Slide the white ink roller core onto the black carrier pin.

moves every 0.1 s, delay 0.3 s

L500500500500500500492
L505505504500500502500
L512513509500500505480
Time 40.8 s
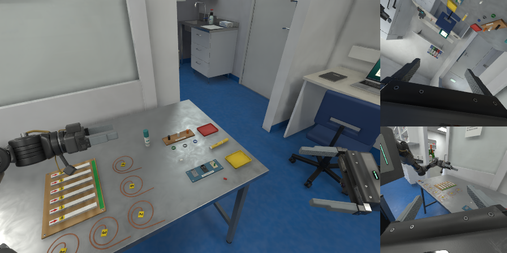C537 R566583322402507519516473595110e642599248 L444593373587507549452536580110e375615283

L521522517501501509500
L527530522501502511483
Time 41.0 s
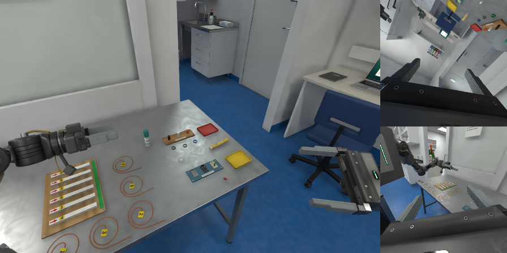C537 R566583322402507519516473595110e642599248 L444593373587507549452536580110e375615283

L530535525501502513500
L531537525500502513488
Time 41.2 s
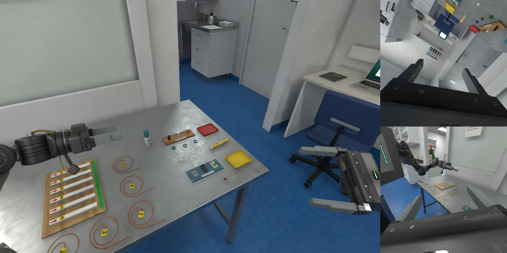C537 R566583322402507519516473595110e642599248 L447596375587511548451534580090e375615285

L531537525501502513500
L531537525501502513488e521501534
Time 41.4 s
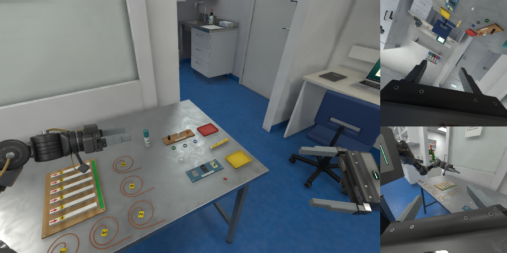C537 R566583322402507519516473595110e642599248 L452602380587517547450529582078e376613290

L531538524501502514500e525503534
L531538524500502514488
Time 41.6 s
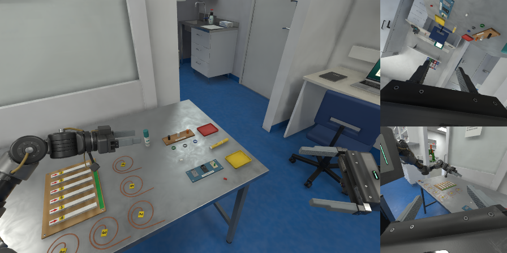C537 R566583322402507519516473595110e642599248 L458609385585525546449524582066e378612296

L530539523500503514500
L529540522500503513491
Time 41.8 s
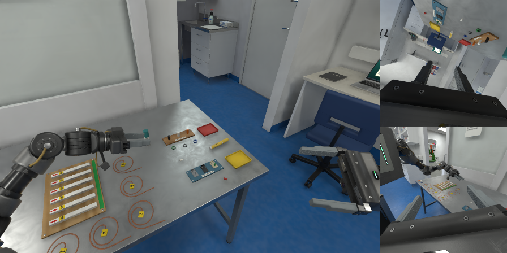C537 R566583322402507519516473595110e642599248 L465617390584532545448519583053e382612303

L527541520500504514500
L527543519500504514500
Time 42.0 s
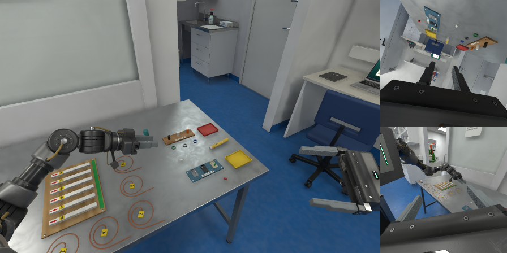C537 R566583322402507519516473595110e642599248 L472626396581541543449513585041e390613313

L525543518500504514500
L523542515500504513500
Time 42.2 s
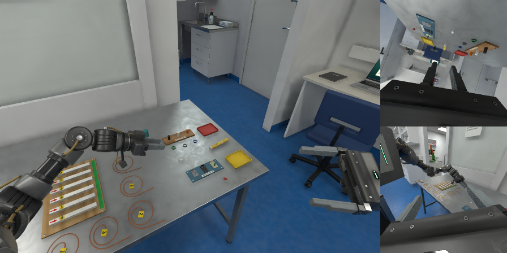C537 R566583322402507519516473595110e642599248 L476632399579546541449510586032e393613315

L518535511500503510500
L514528507
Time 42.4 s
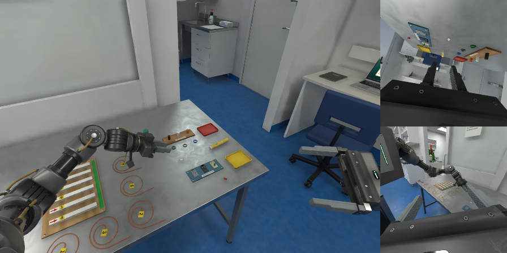C537 R566583322402507519516473595110e642599248 L482643403574555538452504588032e402613323

L508519504
L504510502e510506500
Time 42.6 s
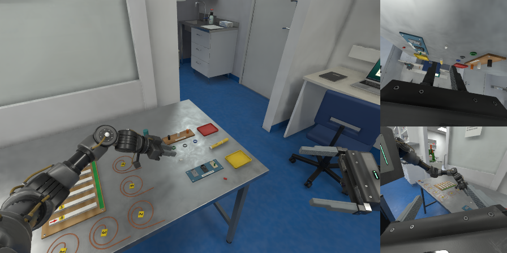C537 R566583322402507519516473595110e642599248 L486649405572560536454501589032e405613326

L501503501500500500500e506503500
L501501500
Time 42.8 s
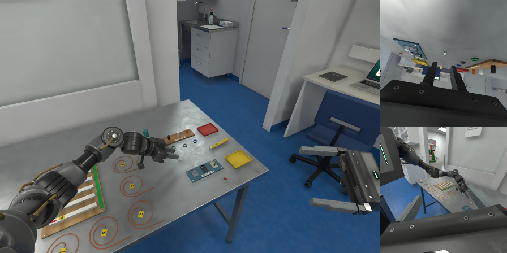C537 R566583322402507519516473595110e642599248 L488654407570561536454500589032e409613328

hold
hold
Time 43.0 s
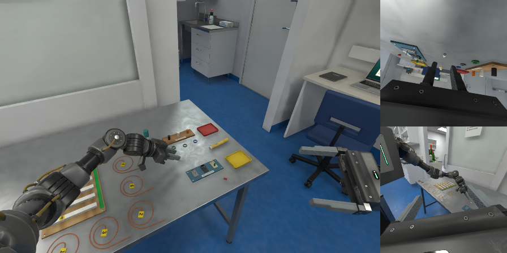C537 R566583322402507519516473595110e642599248 L489656407570561536454500589032e411614328

L500500500500500500497
L502502501
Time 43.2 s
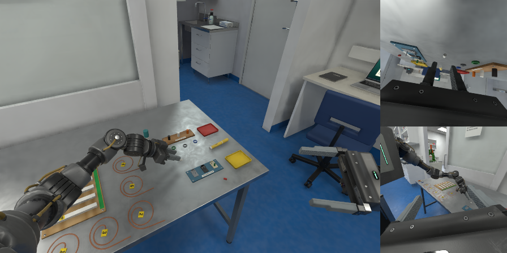C537 R566583322402507519516473595110e642599248 L489656407570562536454500589032e412615328

L504505502500500500493
L507508502
L507511502500500500495
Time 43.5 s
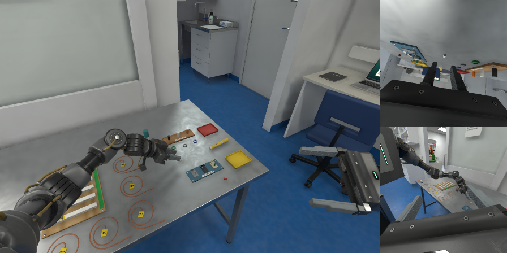C537 R566583322402507519516473595110e642599248 L489656407570562536454500589032e412615328

L507513502
L505512503
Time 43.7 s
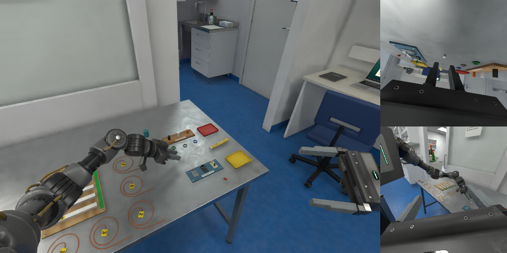C537 R566583322402507519516473595110e642599248 L490657408570561536454500589025e413615328

L503510502
L502507501
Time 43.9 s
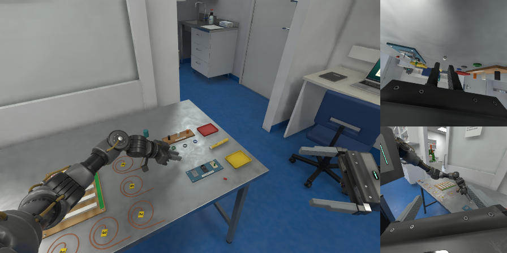C537 R566583322402507519516473595110e642599248 L491659408570562536455500589020e415615328

hold
hold
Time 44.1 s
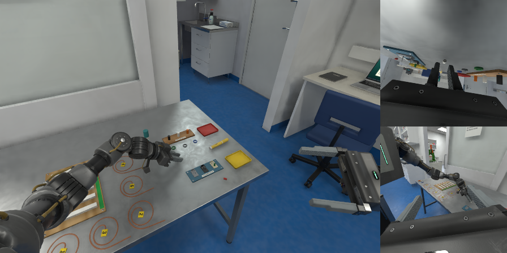C537 R566583322402507519516473595110e642599248 L492662409570561536455500589020e416616329

hold
L500500500500500500480
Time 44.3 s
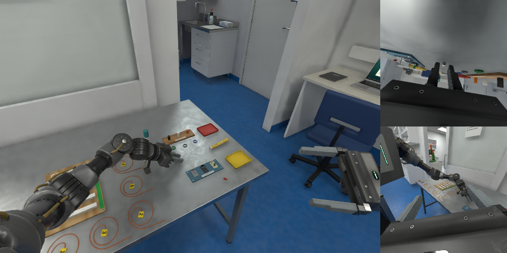C537 R566583322402507519516473595110e642599248 L493663409570562536455500589020e417616329

hold
hold
hold
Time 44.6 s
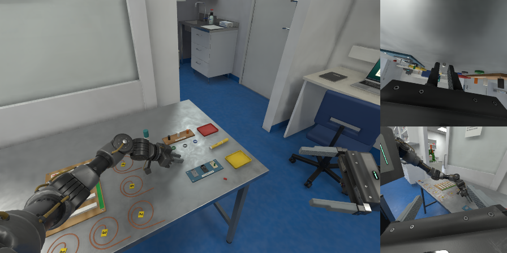C537 R566583322402507519516473595110e642599248 L493663409570561536454500589020e417616329

hold
hold
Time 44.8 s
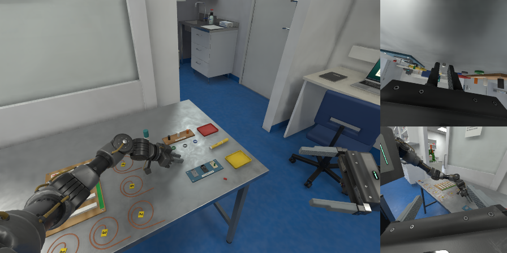C537 R566583322402507519516473595110e642599248 L493663409570562536455500589015e417616329

L499496500
L499489500
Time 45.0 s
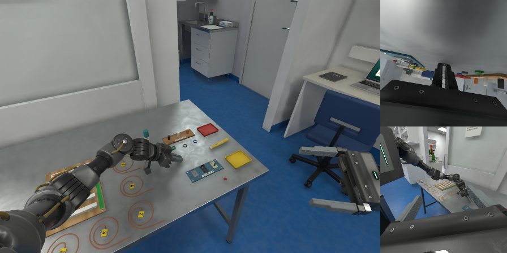C537 R566583322402507519516473595110e642599248 L493663409570562536455500589007e417616329

L500479500
L501469499
L500472499
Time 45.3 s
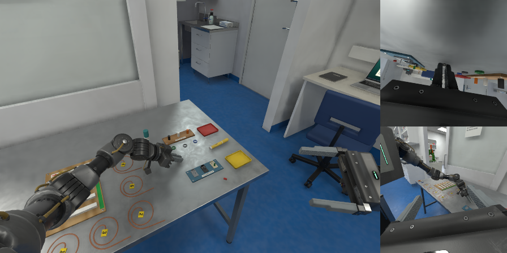C537 R566583322402507519516473595110e642599248 L493663409570562536455500589007e417616329

L499483500
L500496500500501500500
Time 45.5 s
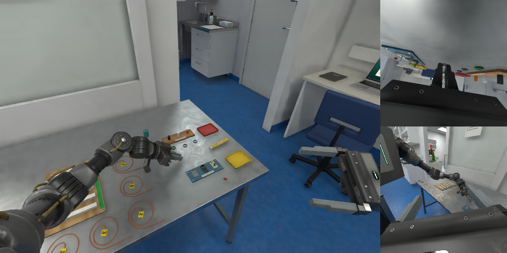C537 R566583322402507519516473595110e642599248 L493660409570561536454500589007e416615329

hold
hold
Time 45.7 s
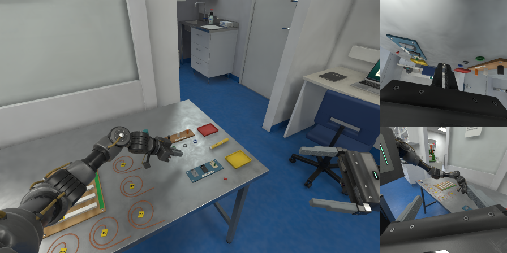C537 R566583322402507519516473595110e642599248 L493653409570562536454500589007e415613330

L503498498491491497500
L507496496481482494500
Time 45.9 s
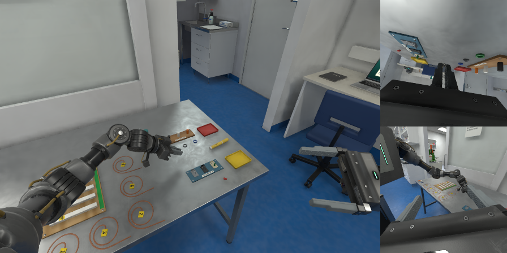C537 R566583322402507519516473595110e642599248 L493652409570562536455500589007e414613331

L511494493472472492500
L513493492466466490500e522510500
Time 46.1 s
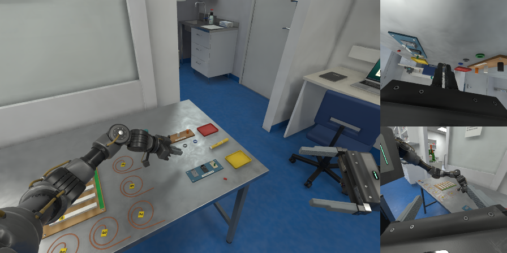C537 R566583322402507519516473595110e642599248 L493652409570562535455500589007e414613330

L515494491464462489500
L516494490464459488500
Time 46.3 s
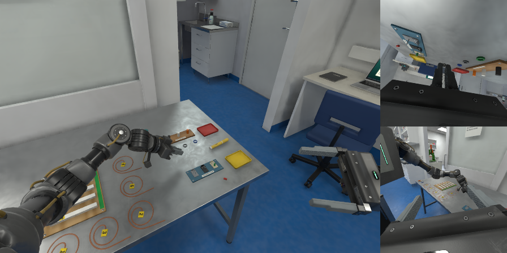C537 R567583322402507519516473595110e642599248 L494652408569563536446512583007e416614330

L517495490466458488500
L517495490467458488500e526504504
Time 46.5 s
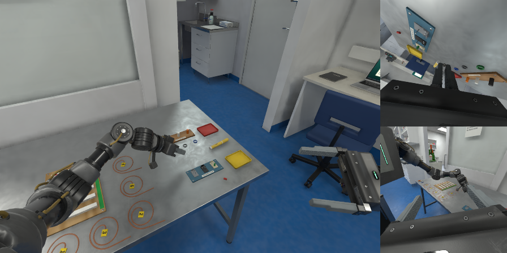C537 R566583322402507519516473595110e642599248 L496650407565567537430533564007e420616330

L517496490468457487500e516494509
L517497490469456488500e506484514
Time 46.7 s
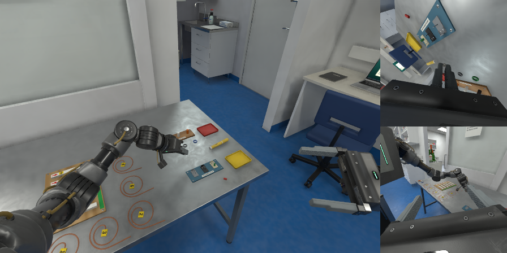C537 R566583322402507519516473595110e642599248 L499649405560571537420551532007e425618330

L516499490470454488500e505482515
L516499489471453487500e507480517
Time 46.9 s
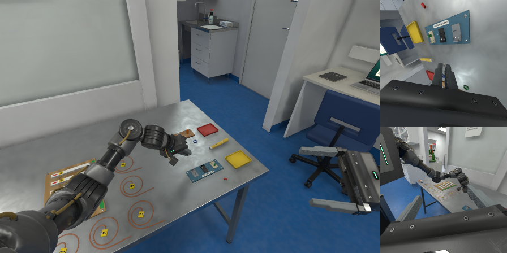C537 R566583322402507519516473595110e642599248 L503648403556574537421561497007e430619331

L515501490473453487500e507479517
L515501490474452487500e508475519
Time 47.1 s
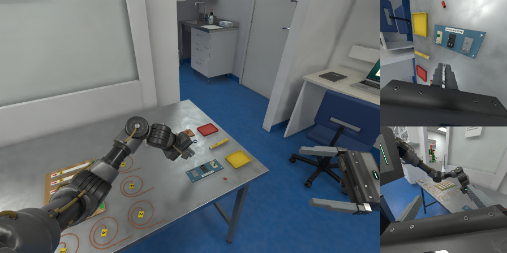C537 R566583322402507519516473595110e642599248 L506648401551577538433563462007e431616333

L514503491476451487500e510474518
L512504492478451487500e512473517
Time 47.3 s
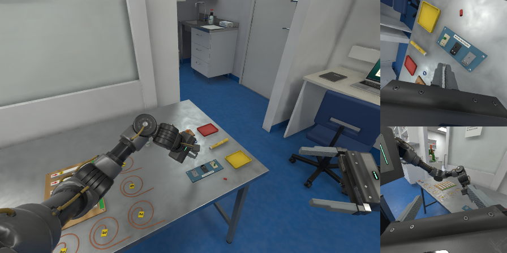C537 R566583322402507519516473595110e642599248 L509647399546580538455558432007e433613336

L511506492479450487500e515476515
L509507493480451488500e518478513
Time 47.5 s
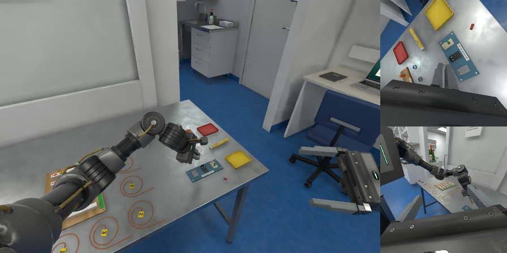C537 R566583322402507519516473595110e642599248 L512648397541583538486546412007e435608340

L508508494482452488500e518478512
L506509495485456490500e517482509
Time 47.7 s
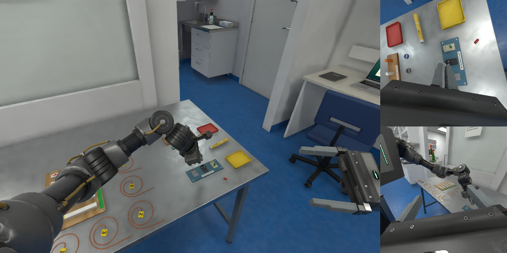C537 R566583322402507519516473595110e642599248 L515649396535586538520533408007e437603343

L505512496491470493500e512492504
L504513497496485496500e507500500
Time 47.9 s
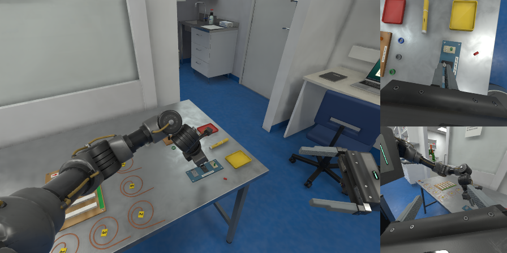C537 R566583322402507519516473595110e642599248 L517650394530588537552518416007e440599346

L502511498
L501507498
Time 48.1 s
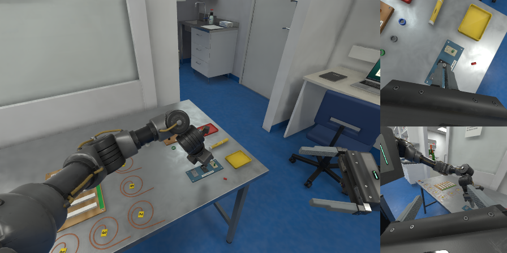C537 R566583322402507519516473595110e642599248 L518652393524590536580503440007e445594348

hold
L500501500
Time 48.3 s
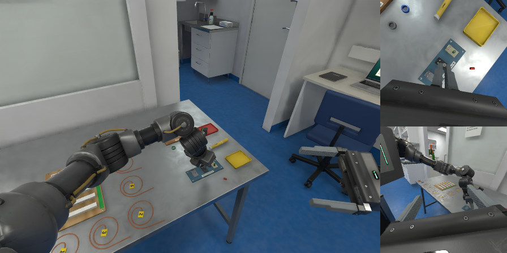C537 R566583322402507519516473595110e642599248 L519654393523590536584501445007e445594348

hold
hold
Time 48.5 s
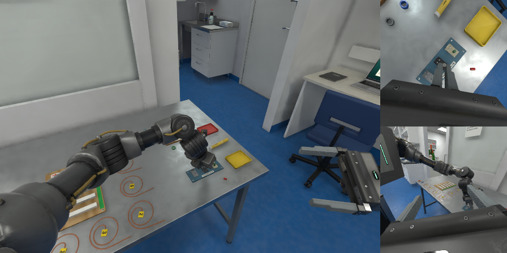C537 R566583322402507519516473595110e642599248 L519656392523590536584500446007e445595348

hold
hold
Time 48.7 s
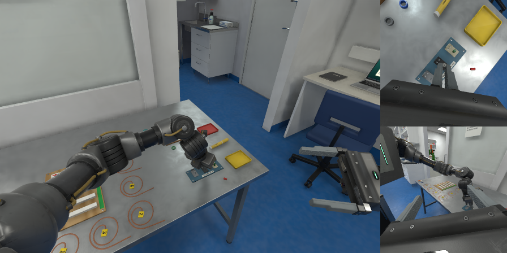C537 R566583322402507519516473595110e642599248 L519656392523590537584500446007e445595348

hold
L499501499499500500500
L499503499
L499503500
L499503500
